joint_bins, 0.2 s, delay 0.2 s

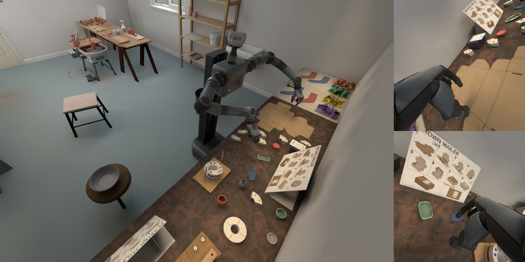R joints 52 81 -76 134 32 -74 101, 511 -225 940, 0 0 -100, 93 -36 0, 30, tips 17 15 123, 26 78 125, 6 44 75, -13 41 66. L joints 13 94 -32 86 127 -39 -48, 518 540 907, 3 -4 -100, -90 44 -5, 31, tips 16 -14 123, 26 -78 125, 6 -44 75, -13 -40 66. Torso joints 682. Base. Camera 787 -1113 1859, -48 50 -72, 69 72 4

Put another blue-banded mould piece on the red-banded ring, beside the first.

135 112 128 117 131 136 106 85 128 128 128 128 128 128 128 128 128 128 128 128 129 127 127 127 127 127 129 82 128 128 128 128 128 128 128 128 128 128 128 128 128 128 128 128
